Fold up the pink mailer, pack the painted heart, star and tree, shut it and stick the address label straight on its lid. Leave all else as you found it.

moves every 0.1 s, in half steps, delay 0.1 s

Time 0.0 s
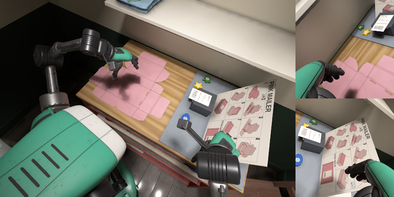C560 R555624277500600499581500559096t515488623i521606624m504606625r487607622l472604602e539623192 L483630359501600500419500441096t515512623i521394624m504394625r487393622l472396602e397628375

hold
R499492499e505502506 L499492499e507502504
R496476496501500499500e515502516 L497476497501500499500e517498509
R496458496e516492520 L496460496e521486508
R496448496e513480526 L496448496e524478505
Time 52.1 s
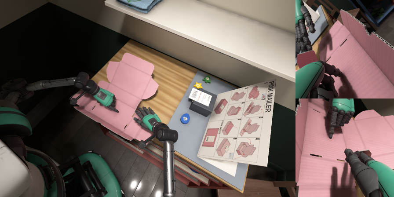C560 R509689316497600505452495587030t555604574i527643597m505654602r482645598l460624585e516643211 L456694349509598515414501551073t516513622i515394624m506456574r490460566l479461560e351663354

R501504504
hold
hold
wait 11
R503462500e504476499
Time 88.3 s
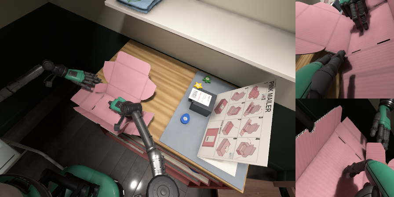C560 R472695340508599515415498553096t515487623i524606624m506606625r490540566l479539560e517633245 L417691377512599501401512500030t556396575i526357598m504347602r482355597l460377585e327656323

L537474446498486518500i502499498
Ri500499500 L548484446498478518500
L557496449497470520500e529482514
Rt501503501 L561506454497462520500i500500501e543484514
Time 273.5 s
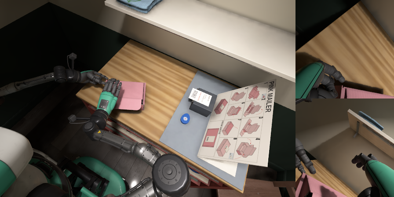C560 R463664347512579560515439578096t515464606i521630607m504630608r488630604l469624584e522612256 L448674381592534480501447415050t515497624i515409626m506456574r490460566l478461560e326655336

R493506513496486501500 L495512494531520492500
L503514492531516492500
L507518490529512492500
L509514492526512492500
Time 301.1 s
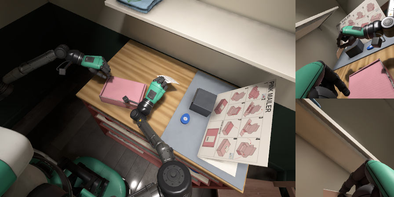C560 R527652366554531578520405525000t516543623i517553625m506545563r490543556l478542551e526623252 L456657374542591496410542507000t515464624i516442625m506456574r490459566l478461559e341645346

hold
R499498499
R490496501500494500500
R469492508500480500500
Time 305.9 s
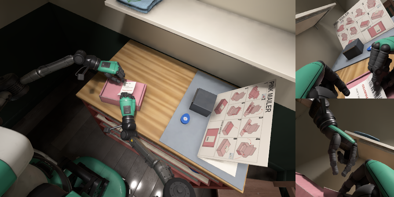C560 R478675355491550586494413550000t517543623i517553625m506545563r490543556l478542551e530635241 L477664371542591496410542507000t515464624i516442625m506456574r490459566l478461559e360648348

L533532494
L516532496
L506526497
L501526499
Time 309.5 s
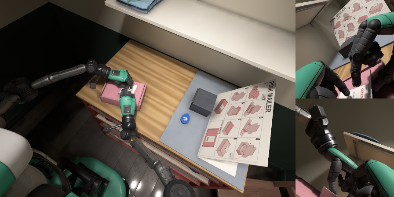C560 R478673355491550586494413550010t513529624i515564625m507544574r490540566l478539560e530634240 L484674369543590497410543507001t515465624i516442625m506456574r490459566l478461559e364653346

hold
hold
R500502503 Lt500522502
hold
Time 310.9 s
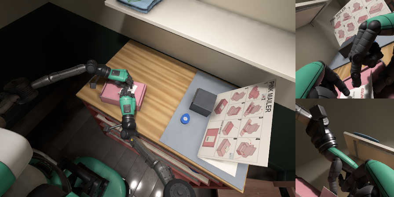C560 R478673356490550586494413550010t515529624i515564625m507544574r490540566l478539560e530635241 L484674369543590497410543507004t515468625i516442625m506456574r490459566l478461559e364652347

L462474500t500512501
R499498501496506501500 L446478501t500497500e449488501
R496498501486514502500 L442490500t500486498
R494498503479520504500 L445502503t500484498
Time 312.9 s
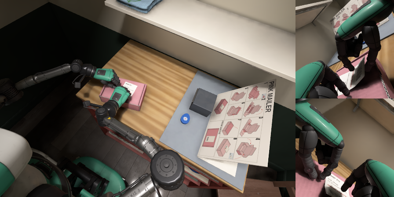C560 R477674357520586547533449580010t515529624i515564625m507544574r490540566l478539560e521620261 L466675370543590497410543507000t515461624i516442625m506456574r490459566l478461559e347653345

Lt498515503
R504500502
Lt498516503
L503518500t498517503
hold
Rt500502500i500498500 Lt498518503
Rt500505500i500496500
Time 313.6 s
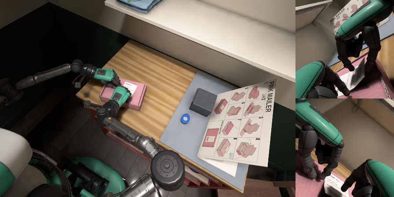C560 R477674357520586547533449580010t515529624i515564625m507544574r490540566l478539560e521620260 L466675370543590497410543507000t515462624i516442625m506456574r490459566l478461559e348653345

Lt498519502
Rt500504500i500496500
Rt500504500i500496500
Rt500504500i501496500 Lt499519503
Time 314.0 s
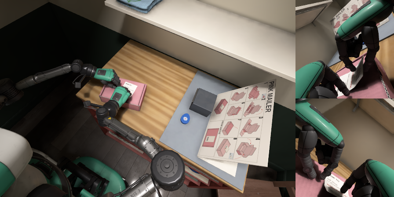C560 R477674357520586547533449580003t515534624i516560625m507544574r490540566l478539560e521620260 L466675370543590497410543507000t515463623i516442625m506456574r490459566l478461559e348653345

Rt500504500i501495500
Rt500504500i501495500 Lt499519504
Rt500504500i500495500 Lt499520504
Rt500504500i500495500
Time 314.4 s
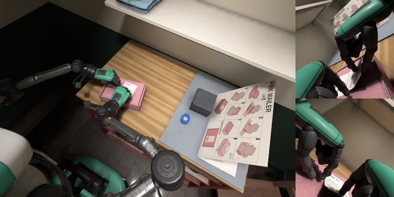C560 R477674357520586547533449580000t515539624i517555626m507544574r490540566l478539560e521619260 L467675370543590497410543507000t515463623i516442625m506456574r490459566l478461559e348653345

Rt500502499i500497499
Rt501508497i502491496m500500498r500500499l501501499 Lt499521504
Rt502515494i503486493m500500497r500500497l501500497
Rt502519493i503486493m500500497
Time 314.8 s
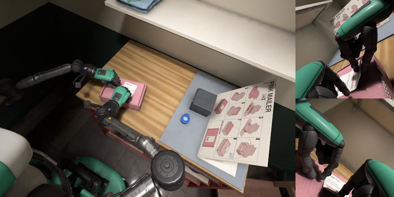C560 R478674357520586547533449579000t515538625i517551625m507544573r490540565l479539559e521620261 L467675370543590497410543507000t515464624i516442625m506456574r490459566l478461559e348653345

Rt502520493i503484493m500500497r500500497l501500497 Lt498521503
Rt501517494i502481492m500500497r500500497l501500497
Rt501515494m500500497
Rm500500497r500500497l500500498
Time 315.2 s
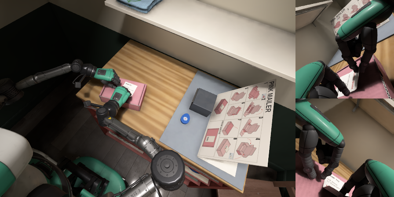C560 R478674357520586547533449579000t515542624i516553626m507544569r490540561l479539555e521620261 L467675370543590497410543507000t515464624i516442625m506456574r490459566l478461559e348653345

Rm500500497l500500498
Rm500500497r500501497
R501494504
R504488510t502516494m500500497l500501499
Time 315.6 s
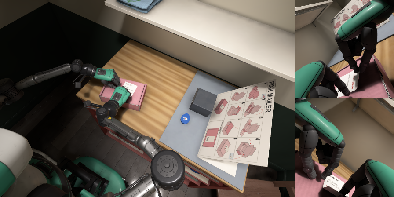C560 R478674357520586547533449579000t515542624i516552626m507544566r490541558l479539553e521619261 L467675370543590497410543507000t515464624i516442625m506456574r490459566l478461559e348653345

R505484514m500501498r499501498
R505484514 Lt498522502
R505486514
R507490516m500501499r500501499l500501499
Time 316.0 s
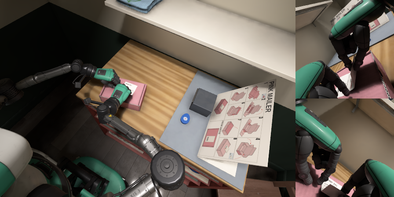C560 R478671359520586546533450580000t515542624i517552626m507545563r490542557l479540552e521618261 L467675370543590497410543507000t515464624i516442625m506456574r490459566l478461559e348653345

R507492516
R505492514 Lt499521503
R505496514
R507498513
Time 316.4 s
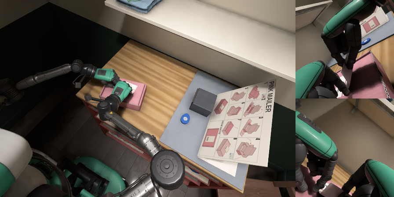C560 R479669361520586547533449580000t515542624i517552626m507545562r490542556l478541551e521617261 L467675370543590497410543507000t514464624i516442625m506456574r490459566l478461559e348653345

R505500511 Lt500521503
R505500511
hold
hold
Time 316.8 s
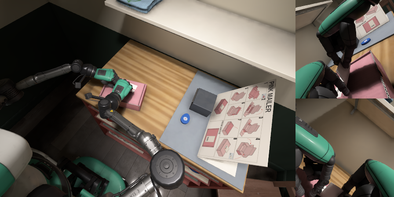C560 R480667363520586547533449580000t515542624i517552626m507545562r490542556l478541551e520617261 L467675370543590497410543507000t514464623i516442625m506456574r490459566l478461559e348653345

Lt501521503
hold
Lt501521504
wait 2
Lt502521503
hold
R501504504
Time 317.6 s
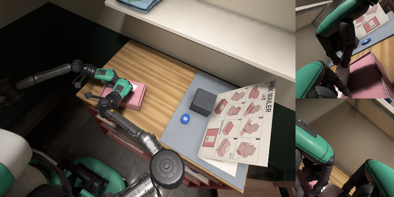C560 R480667363520586547533449579000t515542624i517552626m507545562r490542556l478541551e520617261 L467675370543590497410543507000t515464624i516442625m506456574r490459566l478461559e348653345

R501502501e500490497
Re500490497
hold
hold
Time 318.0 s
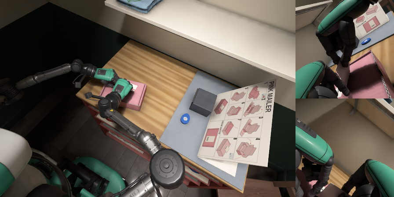C560 R480667363520586547533449580000t515542624i517552626m507545562r490542556l478541551e520616261 L467675370543590497410543507000t516463624i516442625m506456574r490459566l478461559e348653345

hold
R500502503 Lt501522502
hold
hold
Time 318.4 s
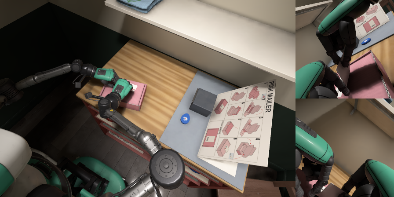C560 R480667363520586547533449580000t515542624i517552626m507545562r490542556l478541551e520616261 L467675370543590497410543507000t516464624i516442625m506456574r490459566l478461559e348653345

R501500501
R500500500
hold
Lt500521504
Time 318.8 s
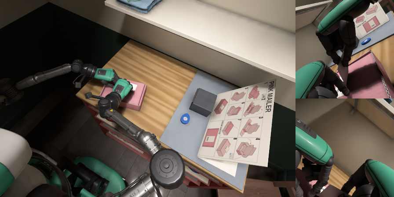C560 R480667362520586546533449580000t515542624i517552626m507545562r490542556l478541551e520616261 L467675370543590497410543507000t516464623i516442625m506456574r490459566l478461559e348653345

hold
hold
hold
R500500503
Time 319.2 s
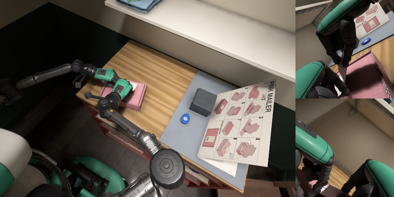C560 R480667362520586547533449580000t515542624i517552626m507545562r490542556l478541551e520616261 L467675370543590497410543507000t515464624i516442625m506456574r490459566l478461559e348653345

Rt503515494r500501500l500501500
R499500501
hold
Lt500521503
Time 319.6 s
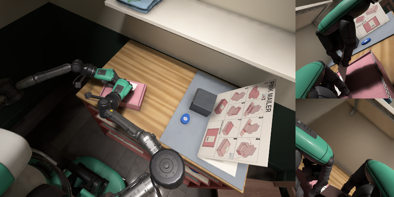C560 R480667362520586547533449580000t515542624i517552626m507545562r490543556l478542551e520616261 L467675370543590497410543507000t515464624i516442625m506456574r490459566l478461559e348653345

hold
hold
R499500501
R499498501 Lt500520503
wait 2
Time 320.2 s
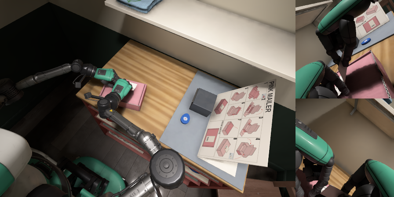C560 R479666362520586547533449580000t515542624i517552626m507545562r490543556l478542551e520615261 L467675370543590497410543507000t515464624i516442625m506456574r490459566l478461559e348653345

R501500501
hold
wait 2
R500500500
R500498500
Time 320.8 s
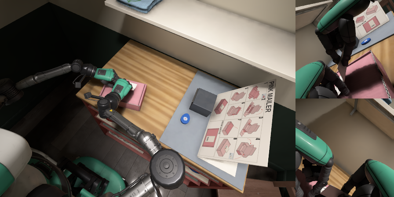C560 R480666362520586547533449580000t515542624i517552626m507545562r490543556l478542551e520615261 L467675370543590497410543507000t515464624i516442625m506456574r490459566l478461559e348653345

hold
hold
hold
R500498500
R499496499
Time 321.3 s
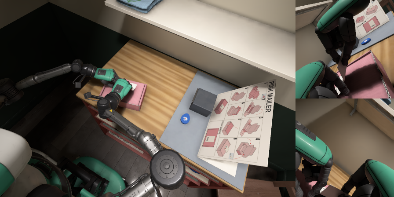C560 R480666362520586547533449580000t515542624i517552626m507545562r490543556l478542551e520615261 L467675370543590497410543507000t515464624i516442625m506456574r490459566l478461559e348653345

hold
hold
Lt500520504
hold
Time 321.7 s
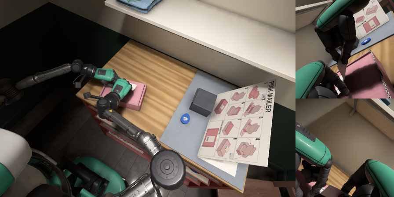C560 R479665361520586547533449580000t515542624i517552626m507545562r490543556l478542551e520615260 L467675370543590497410543507000t515464624i516442625m506456574r490459566l478461559e348653345

hold
hold
R500500500t504515495
R500498500 Lt500521502
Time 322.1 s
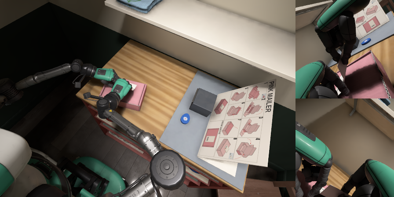C560 R479665361520586547533449580000t515542624i517552626m507545562r490543556l478542551e520615260 L466675370543590497410543507000t515463625i516442625m506456574r490459566l478461559e348653345

R500496500
hold
hold
R500502503
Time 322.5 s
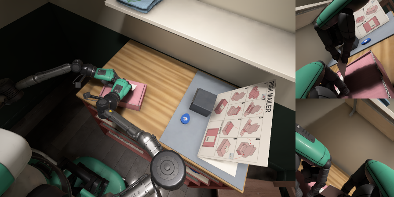C560 R479664361520586547533449580000t515542624i517552626m507545562r490543556l478542551e521615260 L467675370543590497410543507000t515464624i516442625m506456574r490459566l478461559e348653345

hold
hold
R500498500
R499496499 Lt500521503
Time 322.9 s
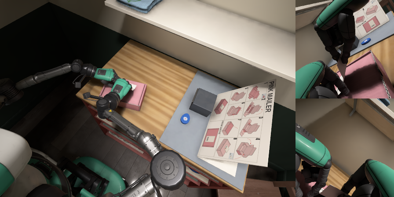C560 R479664361520586547533449580000t515542624i517552626m507545562r490543556l478542551e521615260 L467675370543590497410543507000t515464624i516442625m506456574r490459566l478461559e348653345

Lt499522503
hold
hold
R500500500
R500498500
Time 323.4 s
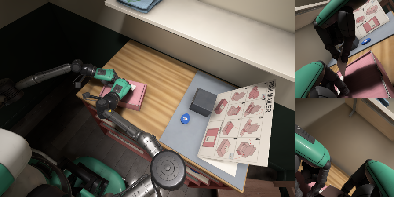C560 R479664360520586547533449580000t515542624i517552626m507545562r490543556l478542551e521614260 L467675370543590497410543507000t515464624i516442625m506456574r490459566l478461559e348653345

R500496500
hold
hold
hold
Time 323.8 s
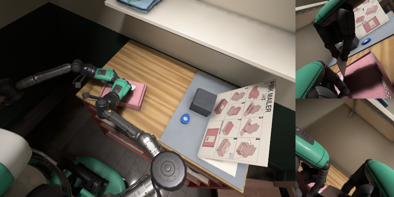C560 R479663360520586547533449580000t515542624i517552626m507545562r490543556l478542551e521614260 L467675370543590497410543507000t515464624i516442625m506456574r490459566l478461559e348653345

R500500500
R499498499
hold
hold
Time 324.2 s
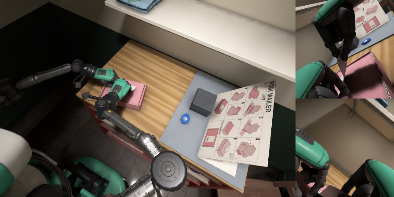C560 R479663360520586547533449579000t515542624i517552626m507545562r490543556l478542551e521614259 L467675370543590497410543507000t515464624i516442625m506456574r490459566l478461559e348653345

hold
R501498501
R500494500501500499500
R497492497506500497500
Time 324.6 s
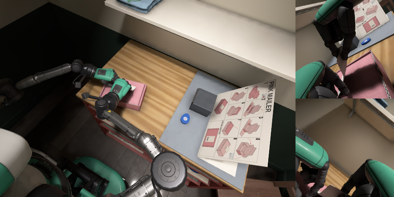C560 R479662360520586547533449579000t515542624i517552626m507545562r490543556l478542551e521614259 L467675370543590497410543507000t515464624i516442625m506456574r490459566l478461559e348653345

R499492496509498497500
R499492496510498496500
R502492496510498496500
R502492496511494495500
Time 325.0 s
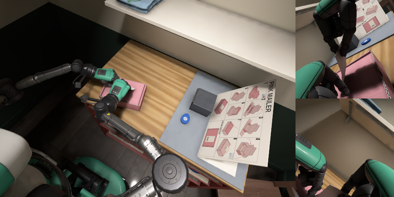C560 R478660358522582553531443576000t515542624i517552626m507545562r490543556l478542551e522615258 L467675370543590497410543507000t515464624i516442625m506456574r490459566l478461559e348653345

R503492494516490493500 Lt500522502
R502494493519488493500e513506476
R502496496513492496500
hold
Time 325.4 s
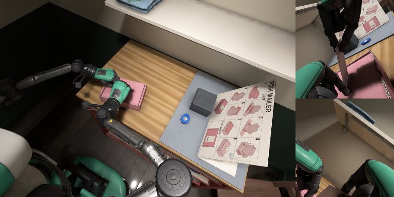C560 R479658357521575563523433571000t515542624i517552626m507545562r490543556l478542551e524616254 L467675370543590497410543507000t515465623i516442625m506456574r490459566l478461559e348653345

hold
R500506500513498496500 L496504501t500521504
R500510497527496491500 L491490503
R502512496533496491500 L487474504
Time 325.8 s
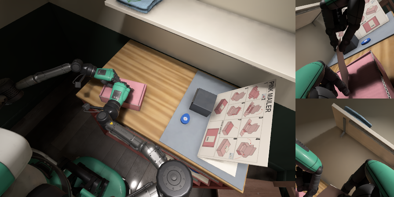C560 R479659357522567571520426564000t515542624i517552626m507545562r490543556l478542551e525619253 L466674370542591497410543507008t516472625i516442625m506456574r490459566l478461559e347652345

R499512496533496491500 L484464504t499512501
R499514496533496491500e498532510 L476450506t500497500
R500516494531496490500 L464444509t500484499e474474502
R500522494526498492500 L460442510t500483498e473474501
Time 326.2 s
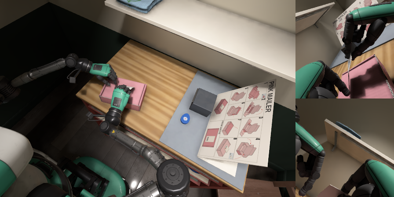C560 R479661357523547585512412546000t515542624i517552626m507545562r490543556l478542551e525626254 L461664372542591497410542507014t515478627i516442625m506456574r490459566l478461559e344649345

R497526494516498496500 L463444510t500487498e475474499
R499534496 L476468504
R500532497499500501500
R500534497496500501500 L500498500
